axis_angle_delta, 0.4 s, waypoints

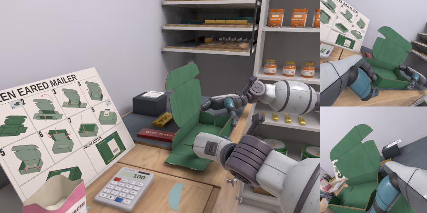R 634 -80 44, -1 89 -45, 100 1 1, 119, tips 21 -19 148, 30 135 150, 7 131 153. L 560 155 52, -1 -88 -48, -100 1 0, 23, tips 21 -36 153, 30 -79 155, 6 -80 154. Base. Camera 404 890 422, 41 -86 -31, -90 -43 1

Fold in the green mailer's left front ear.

right position: 0.0 0.0 -0.1; rotation: 0.29 0.72 0.63 0.5; gripper: 11.7; thumb: -0.3 1.3 0.2; index: -0.2 -2.3 0.6; middle: 0.0 -0.9 0.2
left position: 1.2 -2.2 0.0; rotation: -0.48 -0.11 0.87 0.6; gripper: 2.4; thumb: 0.0 0.0 0.0; index: 0.0 -0.1 0.0; middle: -0.1 0.0 0.0
base: 0.0 0.0 0.0
